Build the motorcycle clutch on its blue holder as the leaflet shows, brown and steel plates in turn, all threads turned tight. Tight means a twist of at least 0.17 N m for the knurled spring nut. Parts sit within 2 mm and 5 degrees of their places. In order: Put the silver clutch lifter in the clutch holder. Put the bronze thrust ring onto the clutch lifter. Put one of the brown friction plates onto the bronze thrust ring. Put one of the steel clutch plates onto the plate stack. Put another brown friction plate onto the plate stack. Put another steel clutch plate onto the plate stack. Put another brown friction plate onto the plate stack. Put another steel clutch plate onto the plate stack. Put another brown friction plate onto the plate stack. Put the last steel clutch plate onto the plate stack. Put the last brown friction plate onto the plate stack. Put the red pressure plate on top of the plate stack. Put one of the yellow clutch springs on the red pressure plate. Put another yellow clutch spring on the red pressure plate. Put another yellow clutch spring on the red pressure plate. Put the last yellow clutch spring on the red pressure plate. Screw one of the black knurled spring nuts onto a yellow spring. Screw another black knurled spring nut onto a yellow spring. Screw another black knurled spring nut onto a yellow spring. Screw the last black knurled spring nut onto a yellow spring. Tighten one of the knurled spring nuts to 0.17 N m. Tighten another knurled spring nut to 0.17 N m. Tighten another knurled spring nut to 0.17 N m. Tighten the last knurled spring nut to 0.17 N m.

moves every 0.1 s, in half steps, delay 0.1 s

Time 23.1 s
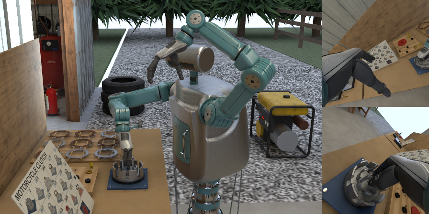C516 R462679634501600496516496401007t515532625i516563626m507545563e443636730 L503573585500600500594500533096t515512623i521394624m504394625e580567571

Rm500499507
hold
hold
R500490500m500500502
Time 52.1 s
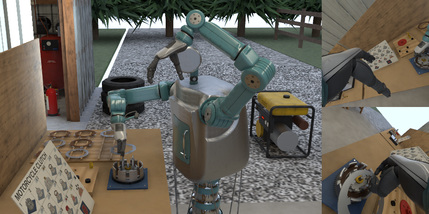C516 R457668632500600498509498400005t518532606i518560608m506544570e442630727 L503573585500600500594500533096t515512623i521394624m504394625e580567572

R519500458e507492456
R508502482500502500500
hold
hold
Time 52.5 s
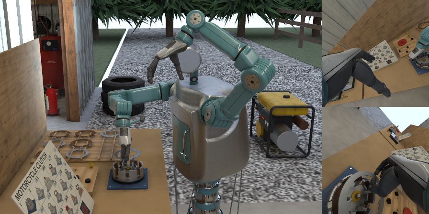C516 R462668622500600500505500400005t518532607i519560607m506544570e444628716 L502573585500600500594500533096t515512623i521394624m504394625e580568572

hold
R500504500500506506500
R498512500500510510500
R500526500500510508500
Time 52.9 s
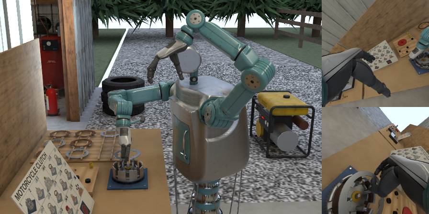C516 R462669622499600500503500400005t518532607i519560607m506544570e444628716 L503573585500600500594500533096t515512623i521394624m504394625e580568572

R500540500500506504500
R500544500500502502500
R500540500
R500534500
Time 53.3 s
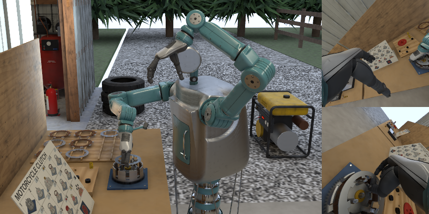C516 R462676622495600500498500400005t518532607i519560607m506544570e444631716 L503573585500600500594500533096t515512623i521394624m504394625e580568572

R500526500
R500516500
R500504500
hold
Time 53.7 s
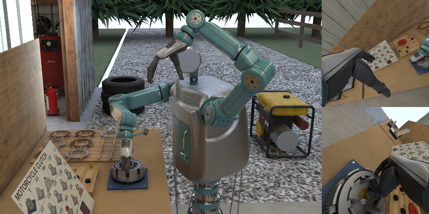C516 R462682622495600500498500400005t518532607i519560607m506544570e445635716 L503573585500600500594500533096t515512623i521394624m504394625e580568572

hold
Ri500498499
Rt500501500i500499500
Rt500499500i500501500
Rt500498500i500502500
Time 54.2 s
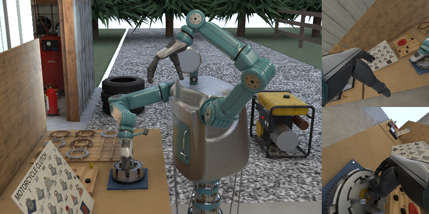C516 R462682622495600500498500400005t518532607i519560607m506544570e445635716 L503573585500600500594500533096t515512623i521394624m504394625e580568572

Rt500498500i500503500
R500500500t500497500i500503500
hold
hold
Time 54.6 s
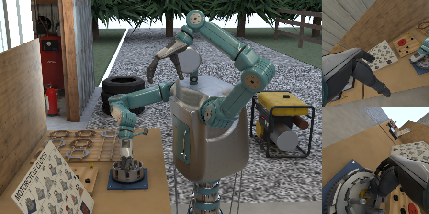C516 R462681622495600500498500400009t518529607i519563607m506544570e445635716 L503573585500600500594500533096t515512623i521394624m504394625e580568572

Rt500499500
hold
R500498502
R500482502t500499500
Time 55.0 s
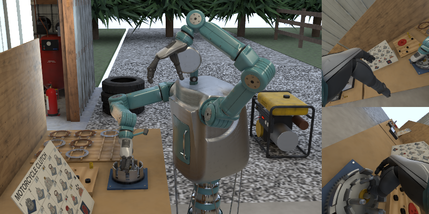C516 R462681622495600500498500400010t518528607i519564607m506544570e445634716 L503573585500600500594500533096t515512623i521394624m504394625e580568572

R500462500
R500452500t500501500m500500501
R498452502i499501500m500500502
R488458516m500500503
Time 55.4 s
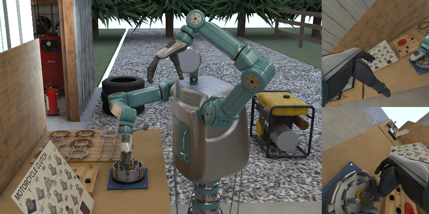C516 R462675622494600500498500400011t518528607i519564607m506544570e444631716 L503573585500600500594500533096t515512623i521394624m504394625e580568572

R475470533500498500500t500501499e489476538
R459482555498496500500m500500502
R446490575498494498500
R438496587498494496500
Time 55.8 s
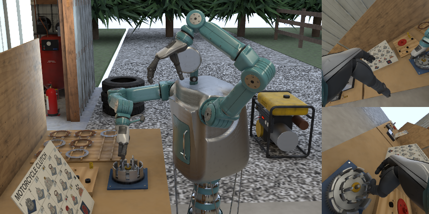C516 R457668629494600499500499400010t518529606i518565607m506543573e442627723 L503573585500600500594500533096t515512623i521394624m504394625e580568572

R436500589498492498500
R436506589500492498500
R436508589500492498500
R436514589498494498500
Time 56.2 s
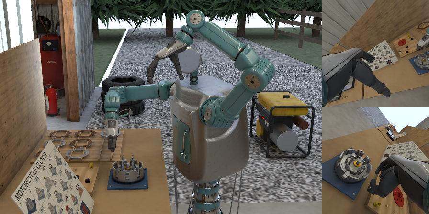C516 R444668647496600498505498400009t518530606i518565607m506543574e442629744 L503573585500600500594500533096t515512623i521394624m504394625e580568571

R436516587498494498500e520506574
R438520587500492498500e521504564
R438518587500492498500e521506556
R436520587500494498500e521510548
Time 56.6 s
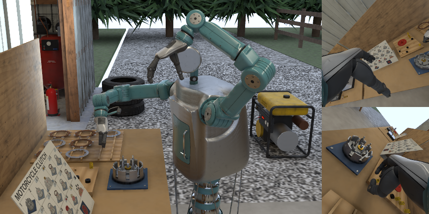C516 R430671666498600496510496401009t518530606i518565607m506543574e446631760 L503573585500600500594500533096t515512623i521394624m504394625e580567571

R436520587498494500500e521508542
R438520589498492500500e517506534
R438520589498492498500
R436520587500492498500
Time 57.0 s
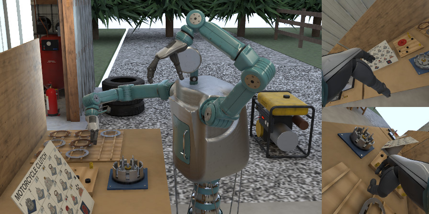C516 R417675685499600494515494401009t518530606i518565607m506543574e451632769 L503573585500600500594500533096t515512623i521394624m504394625e580568571

R436520587500492500500
R436520587500494500500
R438520585498494498500
R444518575500494498500
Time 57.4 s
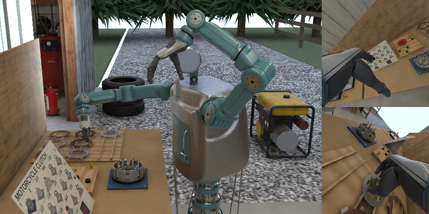C516 R403679703500600493520493402009t518530606i518565607m506543574e452634771 L503573585500600500594500533096t515512623i521394624m504394625e580568572

R455514561500494500500
R473508537
hold
hold
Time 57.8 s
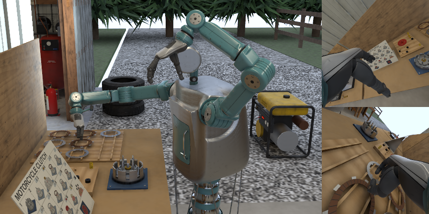C516 R394682716502600492524491403009t518529606i518565607m506543574e450635767 L503573585500600500594500533096t515512623i521394624m504394625e580568572

hold
R498522500t499496500i499504500e500500496
R498542500
R500548498
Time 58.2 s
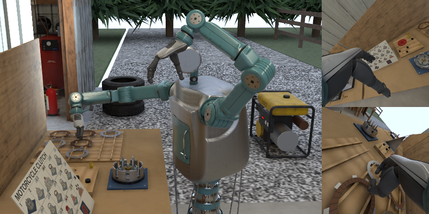C516 R394684716502600492524492403011t518529606i518565607m506543574e450635766 L503573585500600500594500533096t515512623i521394624m504394625e580567572

R500542498i500501500
R500532500
R500522500
R500512500
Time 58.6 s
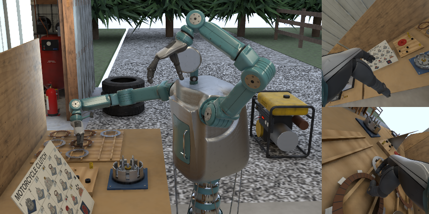C516 R394693716502600492524492403015t517526606i517568608m506543574e450638764 L503573585500600500594500533096t515512623i521394624m504394625e580567571

hold
hold
Rt500503500i500498500
Rt501505500i501496500
hold
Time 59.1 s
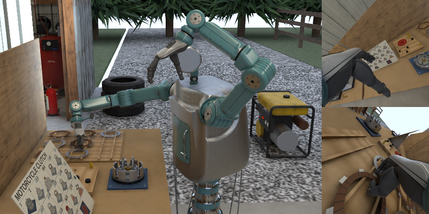C516 R394694716502600492524492403013t517527606i517567607m506543574e450639764 L503573585500600500594500533096t515512623i521394624m504394625e580567571

Ri500496501
Ri500496501
Rt500498500i499500500
Rt500502498i501496498m500500499
Rt501508496i502492495m500500497
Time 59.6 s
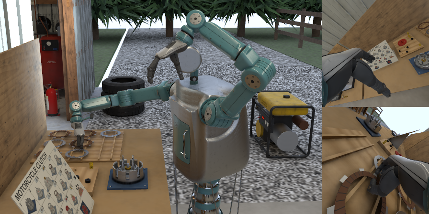C516 R394694716502600492524492403009t518530606i518563608m506543574e450639764 L503573585500600500594500533096t515512623i521394624m504394625e580567571

Rt501513495i502488494
Rm500500497
Rt501510497i502490496m500500497
Rt500506499i501493498m500500497
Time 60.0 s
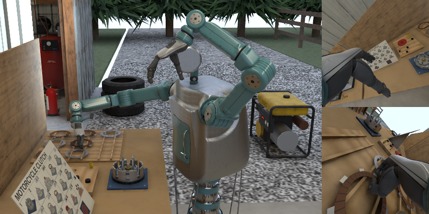C516 R394694716502600492524492403006t518532605i518562607m506544571e450639764 L503573585500600500594500533096t515512623i521394624m504394625e580567571

Rt500502500i501496499m500500497
Rt500501500i500497499m500500497
R500498500t500501499m500500499
R500482498m500500501
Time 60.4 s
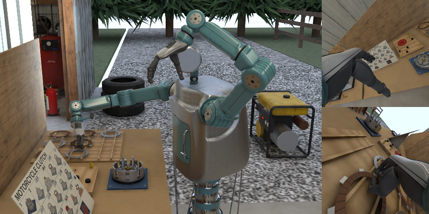C516 R394694716502600492524492403006t518532606i518562608m507544567e450639764 L503573585500600500594500533096t515512623i521394624m504394625e580567571

R504462494m500500502
R517454476500502500500
R531460457
R547466435502504500500e507488524
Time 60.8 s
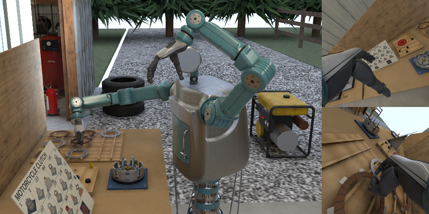C516 R395688714501600493523492403006t518531606i518562608m507544568e450637767 L503573585500600500594500533096t515512623i521394624m504394625e580567571

R558472419502504500500m500500499e506488518
R564474411502506500500e500490506
R564472409502506500500
R564472409500506500500m500500501
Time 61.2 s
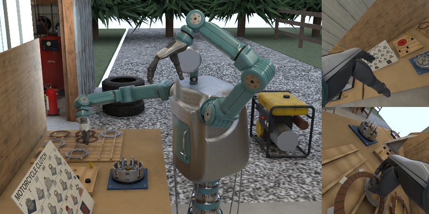C516 R407682698501600495520494402006t518531606i518562608m507544568e451634770 L503573585500600500594500533096t515512623i521394624m504394625e580567572

R562474411500504500500
R562474411502504498500
R562474411502504498500m500500501e481486462
R564474409500506500500e479484456
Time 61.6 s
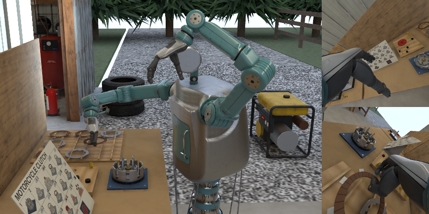C516 R420676679501600496516496401006t518531606i518562608m507544568e449633765 L503573585500600500594500533096t515512623i521394624m504394625e580567572

R564476409500506500500e479486448
R564480411502506500500m500500499
R564482411502506500500
R564486409502504500500
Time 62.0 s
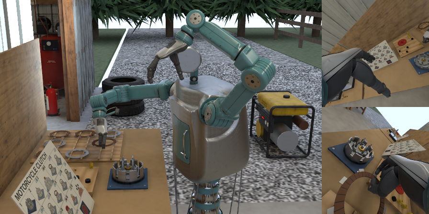C516 R433671660500600497512497401006t518531606i518562608m507543569e444630754 L503573585500600500594500533096t515512623i521394624m504394625e580567571

R564488407502504500500
R564490409502506500500e490486414
R564492409500506500500e496484412
R564496411500506500500
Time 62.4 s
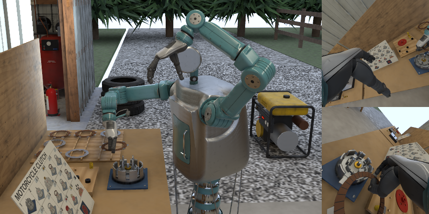C516 R447668641500600499509499400006t518531606i518562608m507543568e441628736 L503573585500600500594500533096t515512623i521394624m504394625e580567572

R560500415
R549500431500504500500
R535500449
R519500472500502500500m500500501
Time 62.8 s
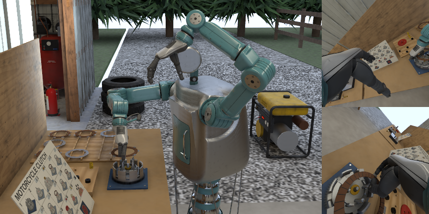C516 R460668623500600500505500400006t518531606i518562608m507543568e443626718 L503573585500600500594500533096t515512623i521394624m504394625e580567572

hold
Rm500501500
R500500502
Rm500500499
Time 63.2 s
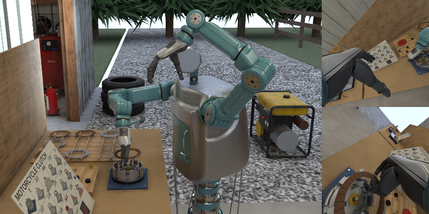C516 R462668620500600500504500400006t518531606i518562608m507544569e444626714 L503573585500600500594500533096t515512623i521394624m504394625e580568572

R500506500496500498500
R500512500490500494500
R498514502488500490500
R498516502488500490500
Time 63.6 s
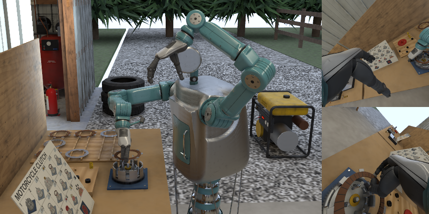C516 R462669620502600497505496400006t518531606i518562608m507544568e444628716 L503573585500600500594500533096t515512623i521394624m504394625e580568572

R500524500490500492500
R500534500494500496500
R500542500
R500544500e504518504
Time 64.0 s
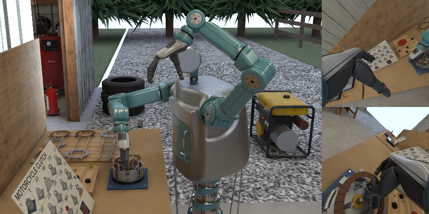C516 R462674620508599490504489401006t518531606i518562608m507544568e444635720 L503573585500600500594500533096t515512623i521394624m504394625e580568572

R500536500
R500526500
R500522500
R500520500
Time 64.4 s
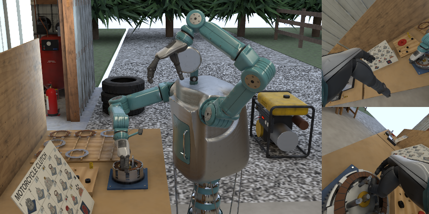C516 R462682620508599490504489401006t518532606i518562608m507544568e445638720 L503573585500600500594500533096t515512623i521394624m504394625e580567571

Rt500501500
hold
R500504498
Rm500500501
R500500500
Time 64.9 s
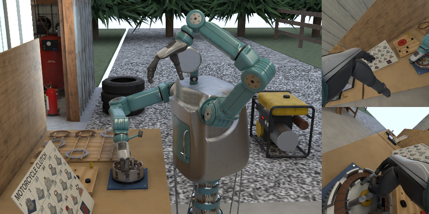C516 R462684620508599490504489401006t518532606i518562608m507544568e445639720 L503573585500600500594500533096t515512623i521394624m504394625e580567571

hold
Ri501496498m500500501
hold
Ri501497498
Ri500499499
Rt500499500i499500500m500500499
Ri500501500
Rt500497501i500502500
Rt500497500i500503500
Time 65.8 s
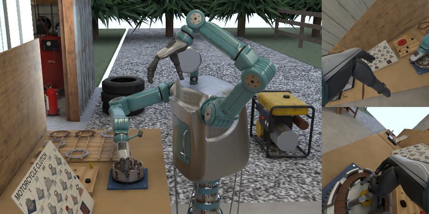C516 R462684620508599490504489401007t518531606i518562608m507544569e445639720 L503573585500600500594500533096t515512623i521394624m504394625e580567571

Rt500497500
hold
hold
Rt500497500
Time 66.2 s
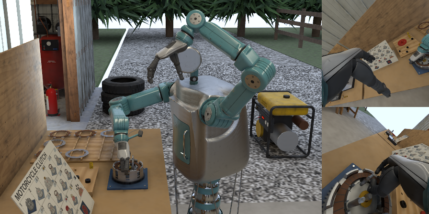C516 R462684620508599490504490401010t518530606i518565608m507544568e445639720 L503573585500600500594500533096t515512623i521394624m504394625e580567571

hold
R500488502
R500472502t500497501
R500456500t500499501m500500502
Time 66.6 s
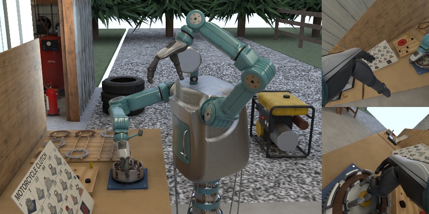C516 R462682620508599490504490401012t518528606i518565608m507544568e445639720 L503573585500600500594500533096t515512623i521394624m504394625e580567571

R500452498t500501501m500500504
R498452502m500500504
R494452506500502500500t500501500m500500503
R476466521500504500500m500500502
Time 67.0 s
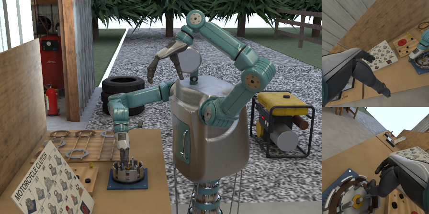C516 R462672620508599490504489401012t518528607i518565608m507543572e444634720 L503573585500600500594500533096t515512623i521394624m504394625e580567572

R455480539500504500500
R437490557500504502500
R425494566502506502500m500500501e493490568
R418498570502508502500e496490570
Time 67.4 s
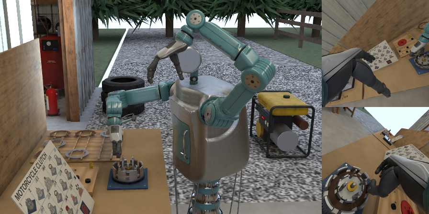C516 R451668629507599489501489401011t518528606i518565608m507543574e442632728 L503573585500600500594500533096t515512623i521394624m504394625e580567571

R418504570502508502500
R420510570502506502500
R420516570502506502500
R420520570502508504500
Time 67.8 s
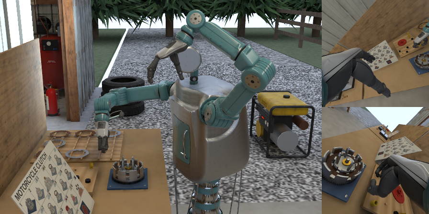C516 R434669644505599490496490401011t518528606i518565608m507543574e442631742 L503573585500600500594500533096t515512623i521394624m504394625e580567571

R420524570502508504500
R422524570502508502500
R423524568502506502500e509504534
R423526568502506502500e507502528
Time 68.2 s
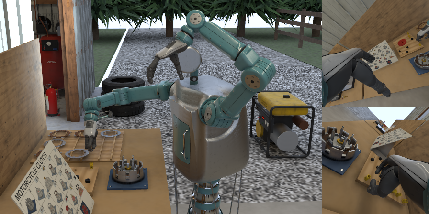C516 R417674659502600491490491401011t518528606i518565608m507543574e444633752 L503573585500600500594500533096t515512623i521394624m504394625e580567571

R421526568502508504500
R420526570502508504500
R423524568502508502500
R431522561502506502500
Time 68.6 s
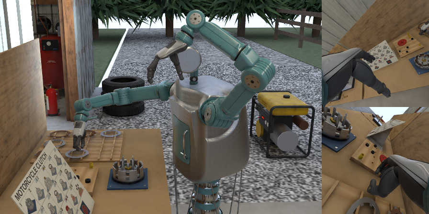C516 R400679674500600492485492401011t518528606i518565608m507543574e446635757 L503573585500600500594500533096t515512623i521394624m504394625e580568571

R441518551502504502500
R463512533500504502500
R486506514500502502500
hold
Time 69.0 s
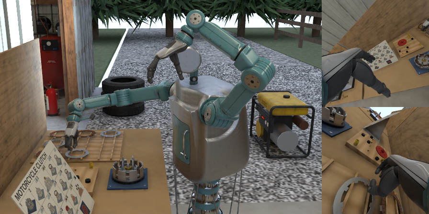C516 R390682683499600492482492402011t518528606i518565608m507543574e446636757 L503573585500600500594500533096t515512623i521394624m504394625e580568572

hold
R500516500492500502500t500499500i500502500
R500532500486498502500t500498500
R500544502488498502500
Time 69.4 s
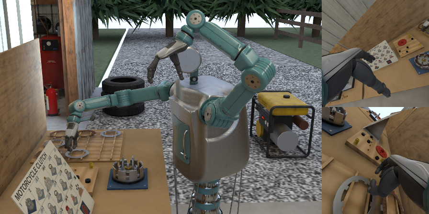C516 R390685683498599489483489402012t518528606i518566608m507543574e447637758 L503573585500600500594500533096t515512623i521394624m504394625e580567572

R500544500
R500536498e502510496
R500524498
R500512502
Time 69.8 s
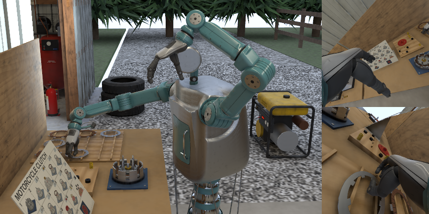C516 R390693683497599485484485403014t518527606i518567608m507543574e448642758 L503573585500600500594500533096t515512623i521394624m504394625e580568572

hold
R500500500
hold
Rt500503500i500497500
Rt500505500i500495500
Ri500495500
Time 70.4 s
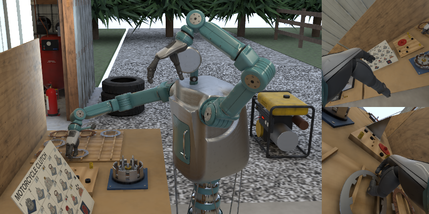C516 R390694683497599485484485403013t518527606i518567608m507543574e448643757 L503573585500600500594500533096t515512623i521394624m504394625e580567572

Rt500503500i500495500
Rt500502500i501495500
Rt500497500i500499500
Rt500501499i501497498m500500499
Rt500502498m500500498
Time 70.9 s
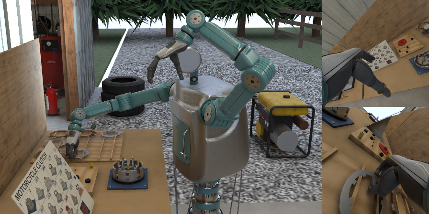C516 R390694683497599485484485403007t518530607i518561608m507543574e448643757 L503573585500600500594500533096t515512623i521394624m504394625e580567572

Rt500504498i500496498m500500497
Rt500503499i500496499
Rm500500498
hold
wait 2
